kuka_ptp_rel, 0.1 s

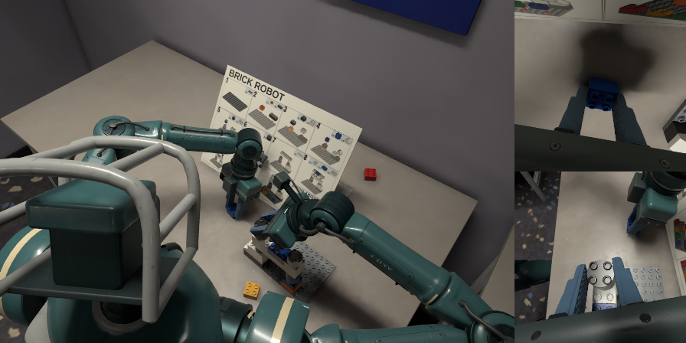R joints 94 70 -75 140 -70 56 -7, 313 -99 161, 16 68 -71, 98 -22 1, 30. L joints 97 9 -103 79 110 -93 37, 428 20 21, -27 14 -95, -51 -86 2, 31. Torso joints 260. Base. Camera -129 -259 856, 63 24 -74, 34 -94 -2

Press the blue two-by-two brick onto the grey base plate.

R: PTP_REL {A1 0.11, A2 -0.02, A3 0.11, A4 -0.04, A5 0.16, A6 0.10, A7 0.03}
R: GRIP(21.3)
L: GRIP(21.3)
